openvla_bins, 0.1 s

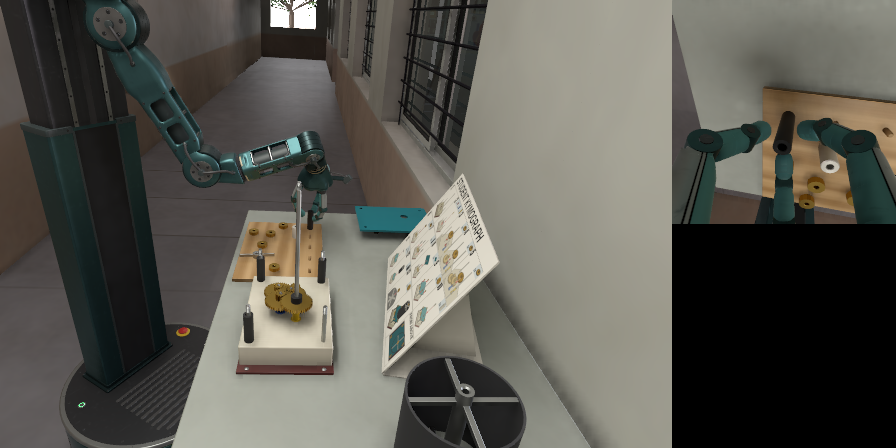R -74 -34 1244, -15 83 54, -39 45 -80, 30, tips 0 -23 152, 20 12 153, -20 12 152. Base. Camera 586, 6 -90 -44

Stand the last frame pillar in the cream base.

128 128 128 128 128 128 39 128 130 128 126 127 128 130 127 128 128 128 128
